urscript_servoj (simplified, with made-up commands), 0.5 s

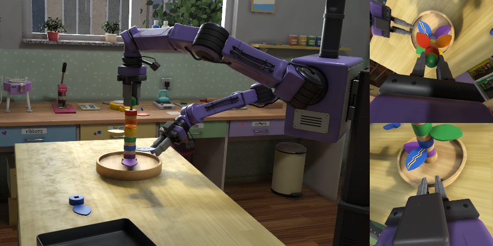R joints 69 6 89 64 -84 -27 -14, 584 186 54, 30 77 -56, 93 -36 0, 20. L joints 120 31 50 62 -25 -101 42, 625 289 244, 0 0 -100, 14 99 0, 29. Torso joints 788. Camera -254 1569 543, 45 -86 -23, -88 -47 6
right: servoj([1.1990, 0.0963, 1.5474, 1.1202, -1.4599, -0.4749, -0.2412])
right: rq_move(201)
left: servoj([2.1021, 0.5448, 0.8689, 1.0752, -0.4335, -1.7624, 0.7415])
left: rq_move(175)
set_torso([0.788])

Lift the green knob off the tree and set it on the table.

right: servoj([1.2813, 0.2007, 1.4931, 1.2935, -1.5356, -0.4778, -0.0688])
left: servoj([2.1504, 0.5707, 0.8670, 1.1358, -0.4298, -1.7784, 0.7425])
left: rq_move(183)
